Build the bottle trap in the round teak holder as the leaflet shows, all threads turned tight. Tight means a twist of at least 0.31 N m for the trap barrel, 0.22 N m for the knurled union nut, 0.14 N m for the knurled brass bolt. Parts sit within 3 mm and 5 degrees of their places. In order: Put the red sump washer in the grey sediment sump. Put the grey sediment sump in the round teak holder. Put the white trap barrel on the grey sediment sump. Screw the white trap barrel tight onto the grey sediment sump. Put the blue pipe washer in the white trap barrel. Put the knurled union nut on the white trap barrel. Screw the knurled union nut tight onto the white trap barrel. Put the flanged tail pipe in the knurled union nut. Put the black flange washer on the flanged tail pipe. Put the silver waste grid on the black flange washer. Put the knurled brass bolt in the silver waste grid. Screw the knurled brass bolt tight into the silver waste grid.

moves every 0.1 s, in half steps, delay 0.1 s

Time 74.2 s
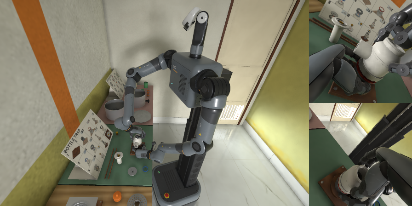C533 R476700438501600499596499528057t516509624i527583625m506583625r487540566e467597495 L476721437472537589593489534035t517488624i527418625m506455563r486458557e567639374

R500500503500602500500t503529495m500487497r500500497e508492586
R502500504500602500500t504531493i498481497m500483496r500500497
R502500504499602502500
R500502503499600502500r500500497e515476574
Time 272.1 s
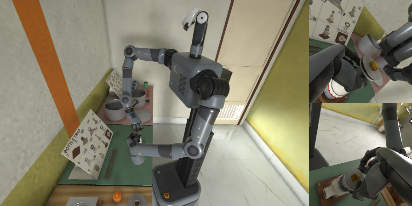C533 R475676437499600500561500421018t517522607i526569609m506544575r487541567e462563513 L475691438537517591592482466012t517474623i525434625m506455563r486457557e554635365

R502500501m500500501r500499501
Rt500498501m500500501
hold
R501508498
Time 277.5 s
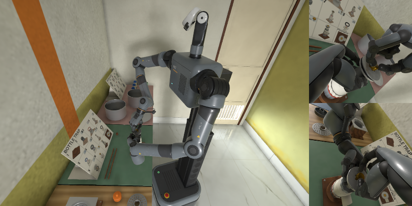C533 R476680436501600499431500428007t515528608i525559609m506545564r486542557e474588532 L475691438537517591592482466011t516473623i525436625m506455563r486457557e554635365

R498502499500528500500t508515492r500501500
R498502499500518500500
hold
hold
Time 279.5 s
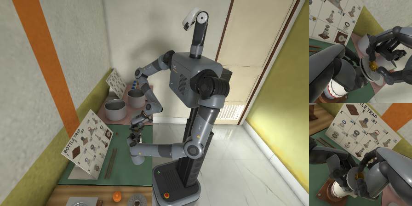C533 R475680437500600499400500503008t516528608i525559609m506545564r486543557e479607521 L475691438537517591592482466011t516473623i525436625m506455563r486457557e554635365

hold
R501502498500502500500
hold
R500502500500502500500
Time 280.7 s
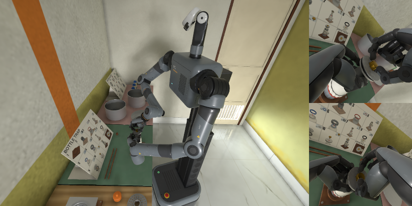C533 R475680437500600498411501545007t515528608i525559609m506545564r486543557e484617515 L475691438537517591592482466011t516473623i525436625m506455563r486457557e554635365

Rt509516492i499483489
hold
Rt507512494i499487492
Rt503504498i500495497
R499502502502496501500t500499500i500501500e493492500
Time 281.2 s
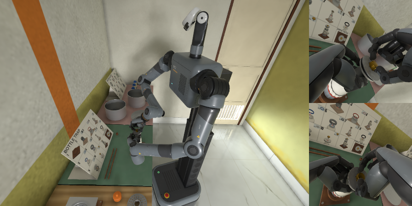C533 R475680437499600498411500546007t515529608i525559609m506545564r486543557e485617515 L475691438537517591592482466011t516473623i525436625m506455563r486457557e554635365

R500502503503494500500t500498500
R502502504501490498500t500497500i500502500
R502502504501470498500t500497500i500503500
R499500504500444500500t501495500i501508500m500500502r500499501
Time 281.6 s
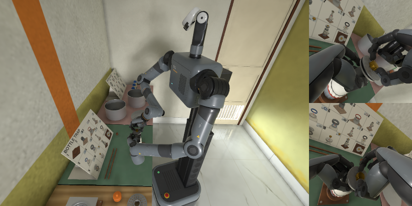C533 R475681438500600499408500539010t515526608i525561609m506545564r486543557e484616515 L475691438537517591592482466011t516473623i525436625m506455563r486457557e554635366

R498500503500422500500t501495500i501512500m500499505r500499505e466434545
R498500503500410500500t502498500i501508500m500498507
R497500500500406500500i500503500m500499507r500499505e472416551
R498498499498404499500m500500506r500499505
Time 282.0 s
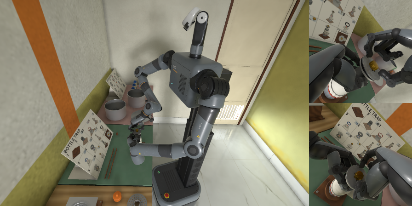C533 R475681438499600500402499481019t516522608i526571609m506543569r487542561e478604524 L475691438537517591592482466011t517473623i525436625m506455563r486457557e554635366

R500498497500402497500e483418540
R500498497500402497500r500499503
R498498496498404499500m500500501r500499502e483430512
R498498496498402499500
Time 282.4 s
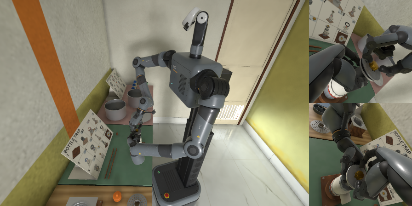C533 R475681438499600501439500421018t517522608i526571609m506544574r487541566e474587532 L475691438537517591592482466011t517473623i525436625m506455563r486457557e554635365

R500500497500402497500
R501498496500404497500
R501498496500412497500
R500498497500424497500
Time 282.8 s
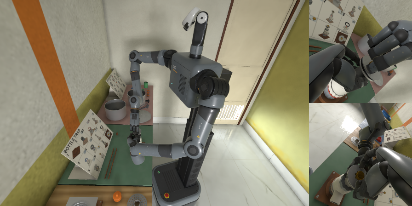C533 R475681437499600500506500400018t517523608i526571609m506544575r487540567e468574527 L475691438537517591592482466011t517473623i525436625m506455563r486457557e554635365

R498498499500454497500
R500498500501482498500
hold
hold
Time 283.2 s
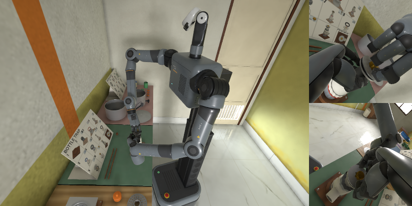C533 R475681437500600500534500406018t517523608i526571609m506544575r487540567e464569519 L475691438537517591592482466011t517473623i525436625m506455563r486457557e554635365

hold
R499498494500502500500t501502500i500497500
R498498493t500505500i499495500
R499498494500502500500i499495500
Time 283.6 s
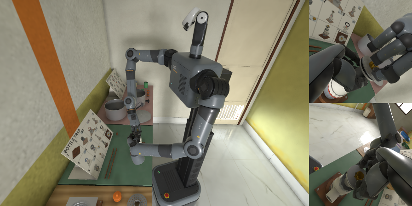C533 R475681436500600500533500406017t517523608i526569609m506544575r487540567e464568518 L475691438537517591592482466011t517473623i525436625m506455563r486457557e554635365

R501498498500504500500i500495500
Ri499495500
R500500500500504500500t500501500i499495500
R500500500500510500500t500502500i499495500
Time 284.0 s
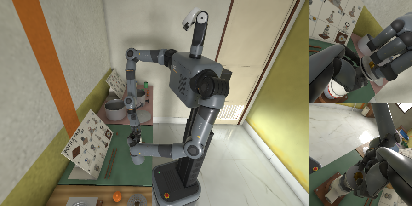C533 R475680436500600500531500405009t517528608i525562609m506544575r487540567e464568518 L475691438537517591592482466011t517473623i525436625m506455563r486457557e554635365

R500500500500518500500t500498500i499495500
R502500501500522500500i499495500
R502502501500522500500t502506497i500494496m500500499r500500499
R499502502500514500500t502514494i499489492m500500497r500500497
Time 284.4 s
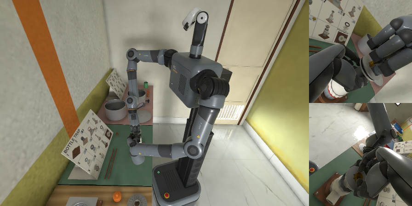C533 R475680436500600500519500402008t517526608i525558610m506544575r487540567e465570521 L475691439537517591592482466011t517473623i525436625m506455563r486457557e554635365

Rt503520491i499485488
Rt503518492m500500497r500500497
Rt504519491i499481488m500500497r500500497
R500500500499502502500m500500497r500500497
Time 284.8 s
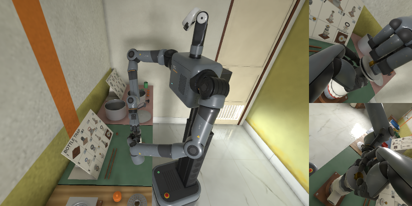C533 R475680436500600500514500401007t516528608i525560610m506544571r487540563e466571523 L475691438537517591592482466011t517473623i525436625m506455563r486457557e554635365

R500502500499514502500m500500497r500500497
R500502500500526500500
R499502502498530499500m500500497r500501497e512516521
R497502500498532499500
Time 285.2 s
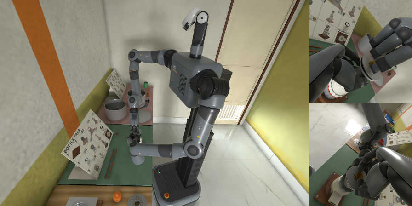C533 R475680436500600500502500400007t514529608i525559610m506544568r487540560e467572525 L475691438537517591592482466011t517473623i525436625m506455563r486457557e554635365

R497502500500532500500
R497502500500530500500m500501498r500501499
R497502500500520500500
R497502500
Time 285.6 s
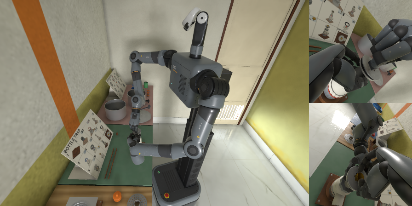C533 R475680436501600500481500402006t512529608i525559610m506544565r487542557e469576529 L475691438537517591592482466011t517473623i525435625m506455563r486457557e554635365

Rt510518491m500500499r500501499
hold
R497502500500504500500
R497502500500512500500
R498502499500518500500
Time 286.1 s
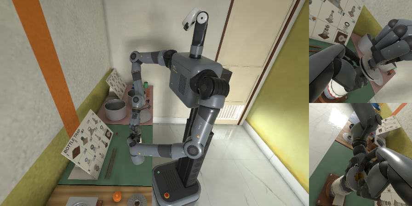C533 R475680436501600500478500403006t511529608i525559610m506545564r486543556e470576529 L475691438537517591592482466011t517473623i525435625m506455563r486457557e554635365

R498502499499522502500
R497502500499524502500t511519490
R497502500500516500500
hold
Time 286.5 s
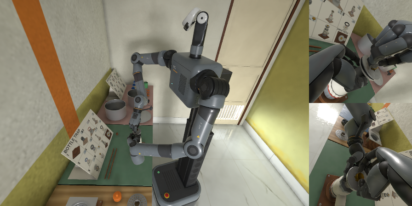C533 R475680436500600499464500407006t511529608i525559610m506545564r486543556e471579531 L475691438537517591592482466011t517473623i525435625m506455563r486457557e554635365

hold
R497502500500510500500
R499502502500520500500
R499502502500524500500
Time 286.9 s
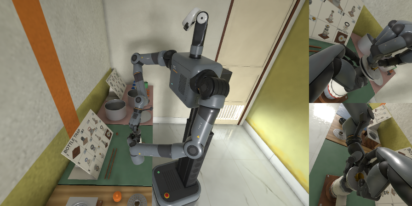C533 R475680436501600500459500409006t511529608i525559610m506545564r486543556e471580531 L475691438537517591592482466011t517472623i525435625m506455563r486457557e554635365

R499502502500524500500
R498502499500516500500t513519490
R498502499
hold
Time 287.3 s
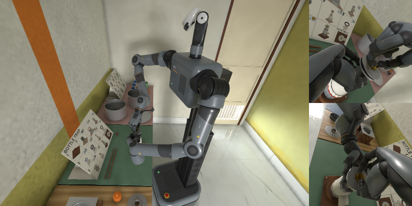C533 R475680437501600500448500415006t512529608i525559610m506545564r486543556e472583532 L475691438537517591592482466011t517472623i525435625m506455563r486457557e554635365

hold
Rt506510496i499490495 Lt503486497i499516495
Rt499500500i500499500 Lt500499500i500501500
Rt500499500i500501500 Lt500501500i500499500
Rt500498500i500502500 Lt500501500i500499500
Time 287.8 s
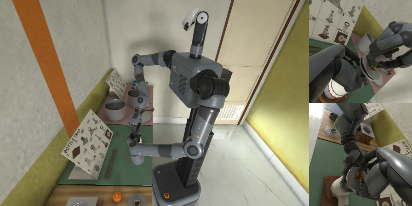C533 R475680437501600500448500415007t513529608i525559610m506545564r486543556e472583532 L475691438537517591592482466013t516474623i525433625m506455563r486457557e554635365

Rt500497500i500503500 Lt500502500i500499500
Rt500496500i500504500 Lt500502500i500498500
Rt502492501i501510500m500499504r500499504 Lt501508500i501492499m500501504r500502504
Rt503489500i501514499m500499507r500499505 Lt501514500i501487499m500500506r500503506
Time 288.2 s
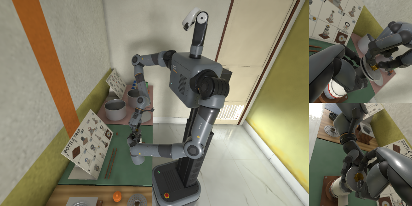C533 R475680437501600500447500415012t513525608i525563610m506545564r486543557e473583532 L475691438537517591592482466017t516476623i526431625m506455563r486457557e554635365

Rt503486505i501516502m500499508r500499505 Li501488500m500499507r500502507
Rt502487508i501515507m500500506r500499505 Lm500500506r500501505
Rt502493506m500500504r500499505 Lm500500505r500500504
Rr500499504 Lm500501504
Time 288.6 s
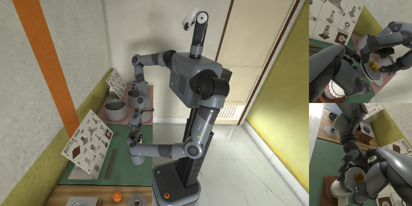C533 R475680437501600500447500415037t516509614i527582615m506543572r487541563e473583532 L475691438537517591592482466036t517489623i527418625m506455571r487460564e554635365

Rm500500502 Lm500500502r500500502
Lm500500502
L500500500m500500502
R500500500
R500486500 L500500500
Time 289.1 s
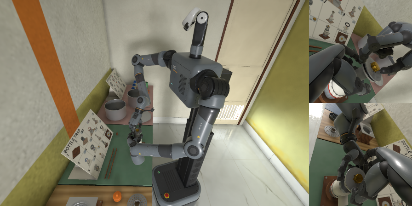C533 R475680437501600500447500415039t517508615i527585617m506543575r487540566e472583532 L475691438537517591592482466036t517490623i527418625m506456575r487460567e554635365

R500462500 Lm500500501
R496448512495508494500 L494500485
R488452536484524481500 L484500461
R482474561476536469500 L480498440495496504500
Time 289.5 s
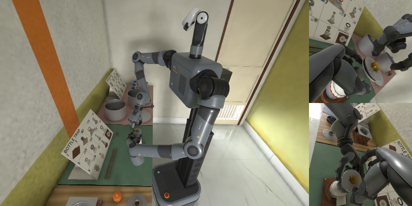C533 R474672438504600497443500418039t517508616i527584617m506543575r487540566e473578535 L474691436537517591592482466036t517490623i527418625m506456576r487460567e554635365

R475508584468542463500 L484496431486492509500m500500499
R477530588468538469500e591514578 L495494434476488512500
R485534574477528478500 L514494451469482514500
R492532554482520484500 L526492465466480515500
